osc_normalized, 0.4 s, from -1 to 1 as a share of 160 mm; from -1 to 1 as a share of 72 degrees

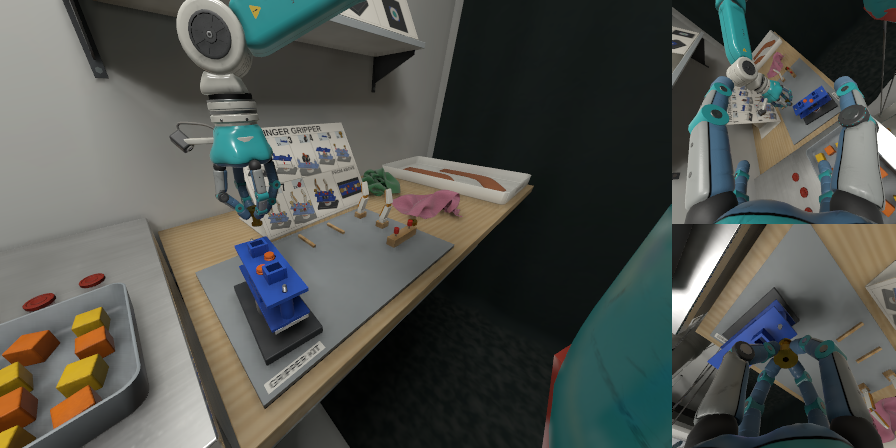R 479 -186 1032, -3 -1 -100, -1 -100 2, 17, tips 0 -15 123, 18 0 123, 0 15 123, -12 0 123. L 419 93 1265, 1 -89 -46, -100 -1 0, 126, tips 0 73 123, 73 0 123, 0 -73 123, -73 0 123. Base. Head -42 28. Camera 144 -61 1182, 66 -59 -47, -67 -74 0

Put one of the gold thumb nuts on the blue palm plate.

[0.004, 0.090, -0.055, 0.003, 0.002, 0.166, 0.97, 0.000, 0.000, 0.000, 0.000, 0.000, 0.000, 0.006, -0.001, 0.000, 0.001, -0.006, 0.005, 0.000, 0.000, 0.000, 0.000, 0.000, 0.000, -1.00, 0.000, 0.000, 0.000, 0.000, 0.000, 0.000, 0.000, 0.000, 0.000, 0.000, 0.000, 0.000, 0.000, 0.000, 0.000, 0.000, 0.000]
